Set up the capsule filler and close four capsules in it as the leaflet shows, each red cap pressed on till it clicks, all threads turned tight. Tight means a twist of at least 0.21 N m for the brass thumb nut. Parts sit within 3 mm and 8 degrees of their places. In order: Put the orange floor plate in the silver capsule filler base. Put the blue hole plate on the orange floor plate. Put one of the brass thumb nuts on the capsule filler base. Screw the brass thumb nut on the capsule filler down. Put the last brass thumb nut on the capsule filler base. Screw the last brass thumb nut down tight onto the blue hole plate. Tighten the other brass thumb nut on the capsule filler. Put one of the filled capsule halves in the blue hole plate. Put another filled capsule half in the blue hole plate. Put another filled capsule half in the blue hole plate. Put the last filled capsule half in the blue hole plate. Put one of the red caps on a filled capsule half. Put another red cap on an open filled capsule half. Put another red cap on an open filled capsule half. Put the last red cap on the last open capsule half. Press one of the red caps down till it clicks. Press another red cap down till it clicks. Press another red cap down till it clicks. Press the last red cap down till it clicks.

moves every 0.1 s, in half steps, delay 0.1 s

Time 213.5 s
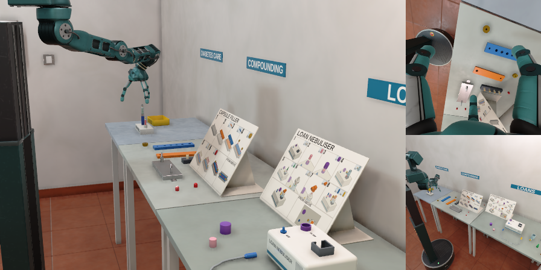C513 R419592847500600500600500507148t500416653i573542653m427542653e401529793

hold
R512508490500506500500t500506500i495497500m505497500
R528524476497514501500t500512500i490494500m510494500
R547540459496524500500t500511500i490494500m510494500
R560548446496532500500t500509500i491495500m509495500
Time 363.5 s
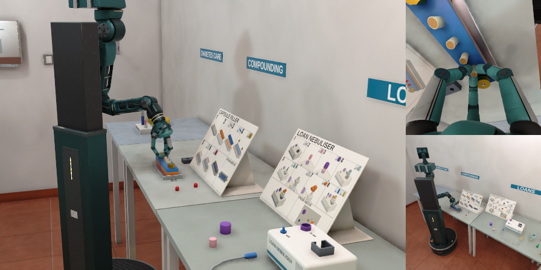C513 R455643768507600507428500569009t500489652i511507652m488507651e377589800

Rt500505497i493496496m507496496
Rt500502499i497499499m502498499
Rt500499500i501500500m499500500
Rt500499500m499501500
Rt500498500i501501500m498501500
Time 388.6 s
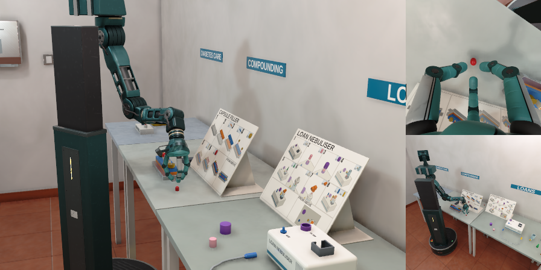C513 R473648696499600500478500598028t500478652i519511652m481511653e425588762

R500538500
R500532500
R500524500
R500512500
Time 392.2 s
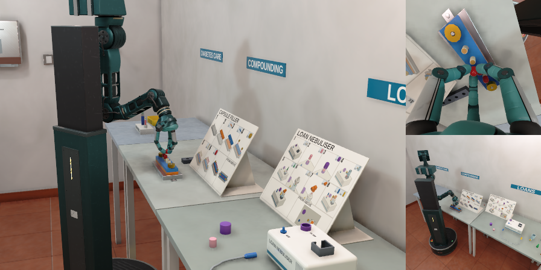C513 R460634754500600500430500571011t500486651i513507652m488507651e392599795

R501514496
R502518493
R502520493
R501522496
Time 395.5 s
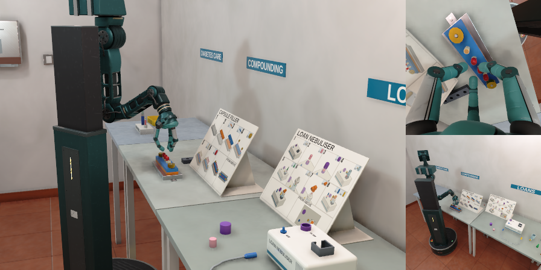C513 R460631752500600500430500571025t500479653i518510652m483510652e394599794

R550476485502508499500t500489500i510506501m490506501
R573462480502510499500t500484500i514508500m486508500
R587452479502512499500t500486500i513507500m487508500
R592446480502512499500
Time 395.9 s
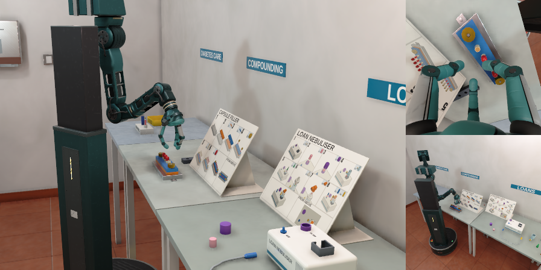C513 R472625749501600501434500575050t500466653i529516653m472516653e411598786

R588442481504510499500
R586438481504506501500
R586436481
R584434482502498501500
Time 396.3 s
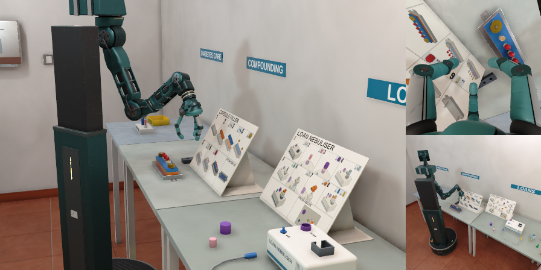C513 R491612745500600504439497579063t500460653i534520653m465520653e433590777

R583434484503496503500
R580430489503494505500
R579426493505496503500
R578424498504496501500
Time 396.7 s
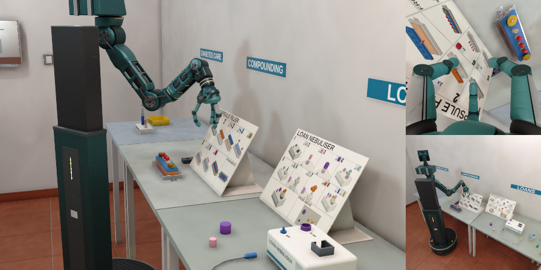C513 R509597742497600506437493577063t500460653i534520653m465520653e452575771

R581430499502496499500
R587454493495490497500
R589482483490482494500
R571504479490482494500
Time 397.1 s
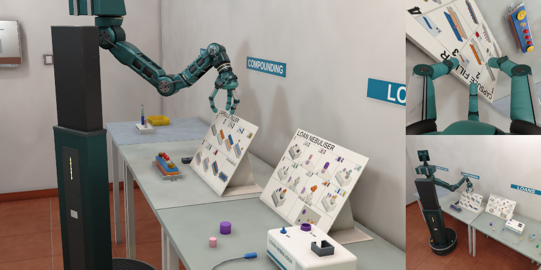C513 R527585741497600505433494574063t500460653i535520653m465520653e465560769

R547516481492486494500
R522514490495492495500
hold
hold
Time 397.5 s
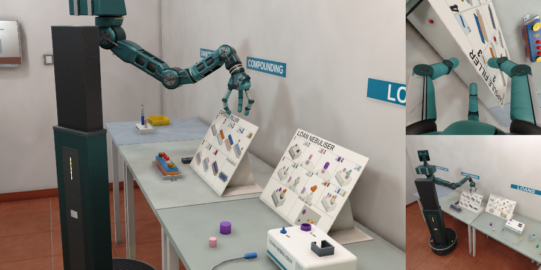C513 R536587738499600501426499567063t500460653i535520653m465520653e467557769

R498502501499500498500
hold
R499502498
R499512498
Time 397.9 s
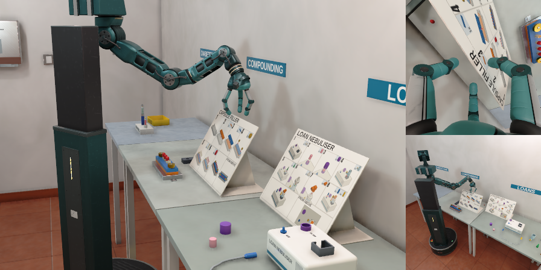C513 R536587738500600500426500567063t500460653i535520653m465520653e466558769

R498524501
R498530501
R500532500
R500528500
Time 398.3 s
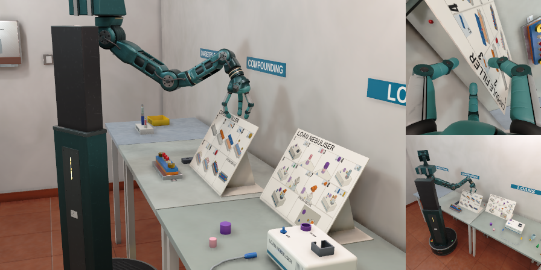C513 R536592737500600500426499567063t500460653i535520653m465520653e465560769

R500520500
R500510500
hold
R498500501
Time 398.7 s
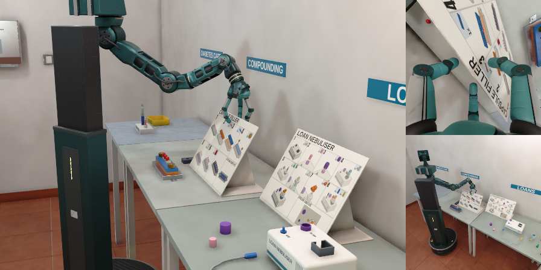C513 R536596737500600500426499567063t500460653i535520653m465520653e464561769

hold
Rt500504500i497498500m503498500
Rt500506500i495497500m505497500
Rt500506500
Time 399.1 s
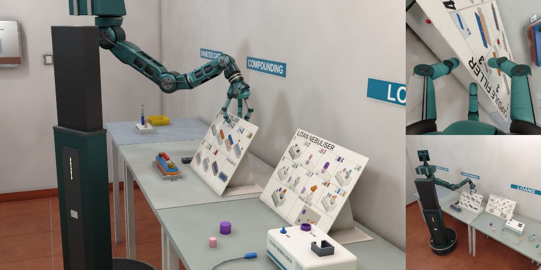C513 R536596737500600500426500567058t500463653i532519653m468519653e464561769

Rt500506500i495497500m505497500
Rt500506500i495497500m505497500
Rt500506500i495497500m505497500
Rt500506500i495497500m505497500
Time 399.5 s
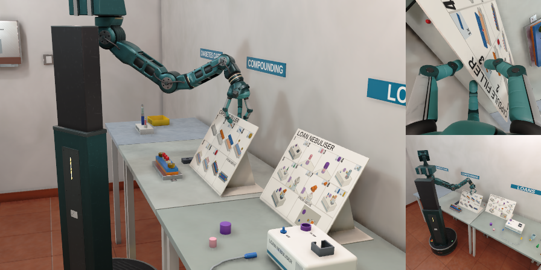C513 R536596737500600500426500567044t500471653i526515653m473515653e464561769

Rt500506500i495497500m505497500
Rt500506500i495497500m505497500
Rt500506500i495497500m505497500
Rt500506500i495497500m505497500
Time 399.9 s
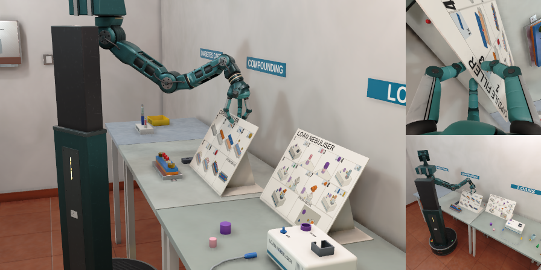C513 R536596737500600500426500567030t500478653i521512653m479512653e464561769

Rt500506500i495497500m505497500
Rt500506500i495497500m505497500
Rt500506500i495497500m505497500
Rt500506499i499499499m505497499
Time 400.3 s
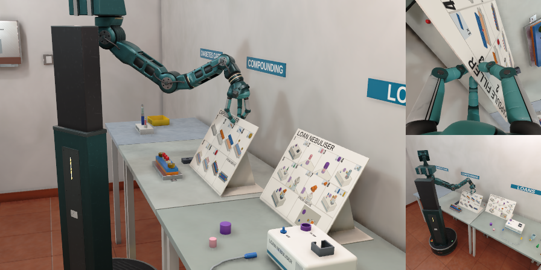C513 R535596737500600500426500567017t500486653i516509654m485509653e464561769

Rt500504500i500500499m505497500
Rt500501499i497498498m501499499
Rt500503498i492495497m504498497
Rt500505497i490494496m506497496
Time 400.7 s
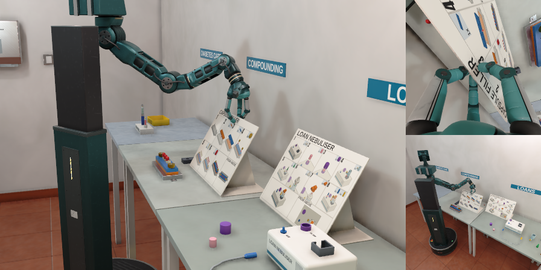C513 R536596737500600500426499567011t500489652i515509653m489506651e464561769

Rt500504498i492495497m504498498
Rt500503499
R500496500t500503499
R498494501t500504498i492496496m502499499
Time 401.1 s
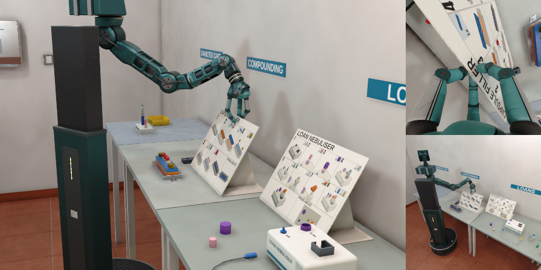C513 R536596737499600500426499567007t500490652i514508653m492505650e464561769

R498494499499502498500
R496496499499506498500
R493498496499512498500
R490500494500514500500
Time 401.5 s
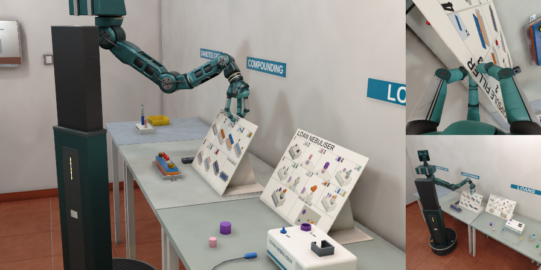C513 R535595737500600500429500571006t500491651i514508652m492504650e464561769

R488502493500516500500
R485504491500516500500
R483504492500518500500
R484502494500518500500
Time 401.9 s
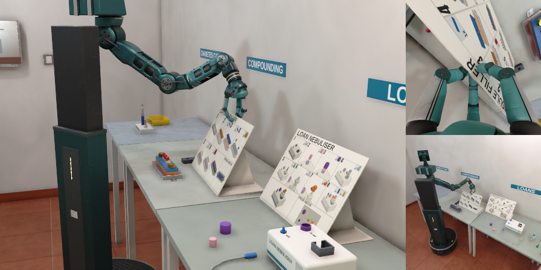C513 R532595735500600500438500578006t500491651i514508652m493504649e463562769

R488502495500512500500
R493502498500508500500
R496502499
R498504501
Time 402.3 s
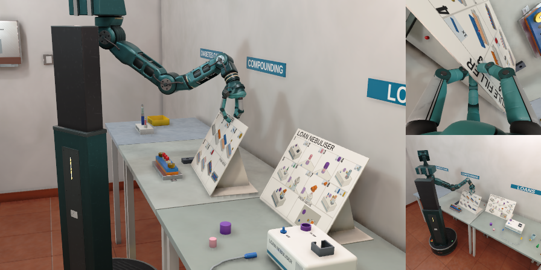C513 R530596734499600500442500582006t500491651i515509652m493504649e463563769

hold
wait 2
Rt500500499i494496497m499501500
Rt500489501i503502499m489506502
Rt500478501i513508500m479512503
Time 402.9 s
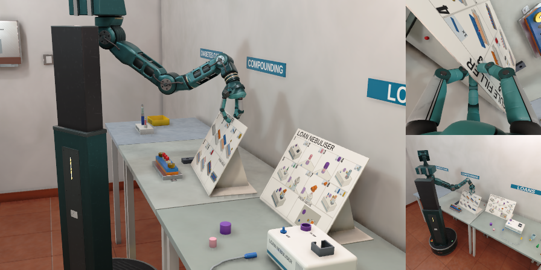C513 R530596734499600500442500582010t500488651i515509652m491505650e463563769

Rt500476502i517510501m478513503
Rt500480500i514508501
Rt500491500
R500500500t500498500
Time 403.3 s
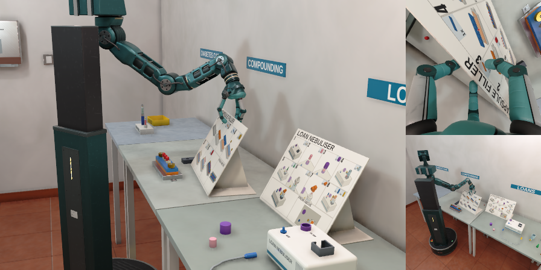C513 R530596734500600500443500582057t500462653i531518653m469518653e463563769

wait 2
Rt500501500
R500496500
hold
R500488500
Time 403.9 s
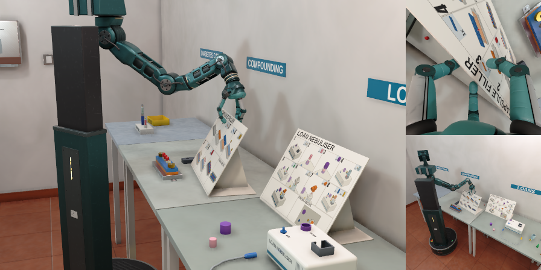C513 R530596734500600500443500582056t500464653i532518653m469518653e463563769

R498476501
R500464500
R500460500
R500468500
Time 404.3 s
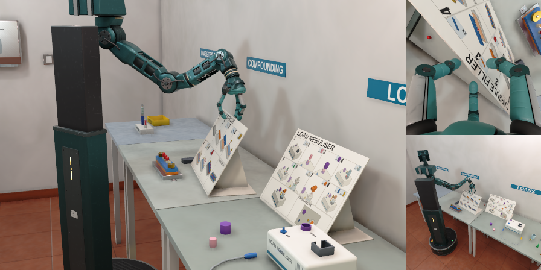C513 R530589734500600500443500582056t500464653i532518653m469518653e464560769

R500484500
hold
hold
hold
B498500503
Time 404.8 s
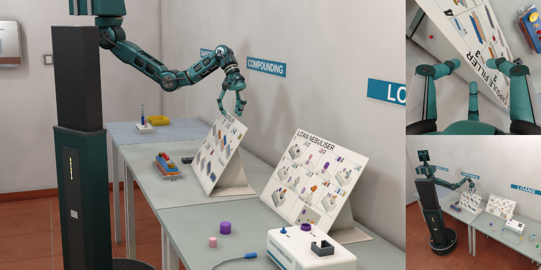C513 R530587734500600500443500582056t500464653i532518653m469518653e465559768

B493500507
R498500501 B487500512
B481500517
B476500522
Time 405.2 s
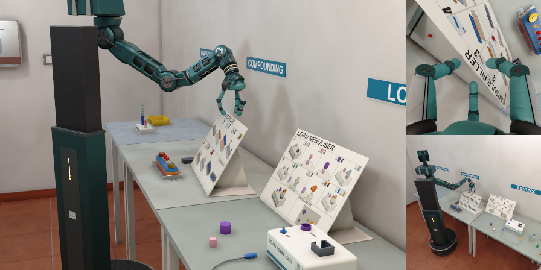C513 R529587735500600500440500580056t500464653i532518653m469518653e462559767

B471499527
B466499532
R500500502 B462499536
B457498539
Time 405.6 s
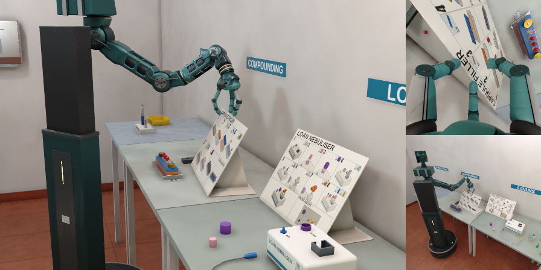C513 R524587737500600500433500575056t500464653i532518653m469518653e454559763

B453498545
R498498498 B448498547
B445497550
B441497554
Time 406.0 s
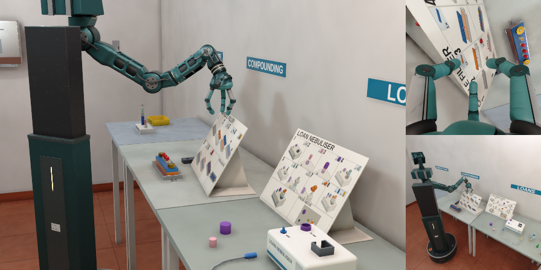C513 R515587740500600500423500564056t500464653i532518653m469518653e443559755

B438497556
B435496558
B433496563
B431496563
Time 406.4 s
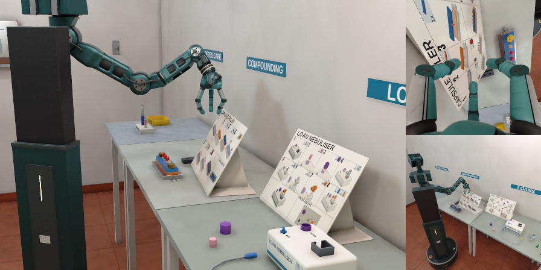C513 R504587741500600500413500549056t500464653i532518653m469518653e431559743

B429495564
B427495567
B426495567
B425495567
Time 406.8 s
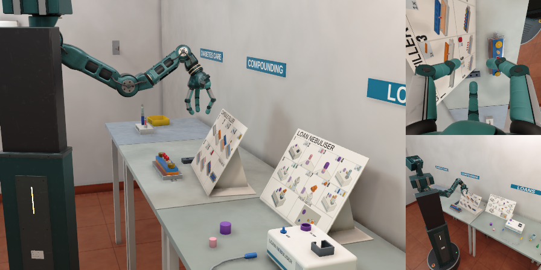C513 R492587739500600499405500531056t500464653i532518653m469518653e419559727

B425495568
B425495568
B425495568
B426495567
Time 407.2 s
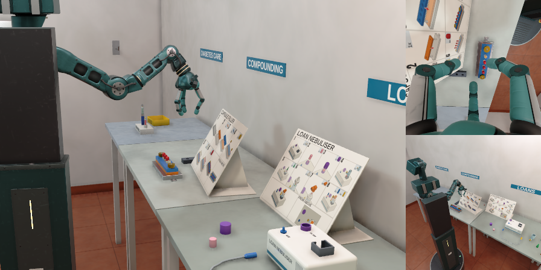C513 R480587735500600500401500511056t500464653i532518653m469518653e412559708

B427495566
B429495564
B432495562
B434496559
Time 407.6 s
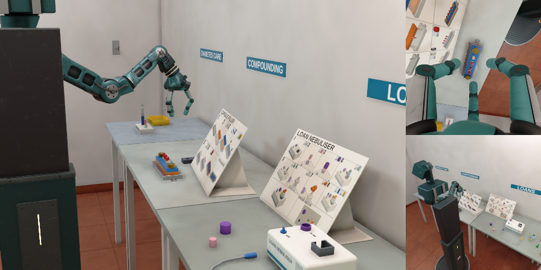C513 R469587729500600500400500490056t500464653i532518653m469518653e408559689

B436496556
B439496554
B443496553
B446497548
